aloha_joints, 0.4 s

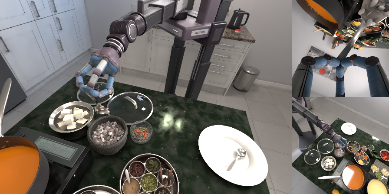R joints -38 170 181 11 -22 -102, 841 641 327, 68 63 -37, -68 74 0, 4, tips 0 -10 133, 8 5 132, -9 5 132. Torso joints 849. Camera 863 977 588, -39 -65 -66, -88 47 5
[-0.664, 0.170, 0.181, 0.191, -0.391, -1.778, 0.03, 0.000, -0.010, 0.133, 0.008, 0.005, 0.132, -0.009, 0.005, 0.132, 0.849]

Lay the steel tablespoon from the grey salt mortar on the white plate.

[-0.670, 0.213, 0.225, 0.079, -0.766, -1.675, 0.03, 0.000, -0.010, 0.132, 0.008, 0.004, 0.132, -0.009, 0.005, 0.132, 0.849]
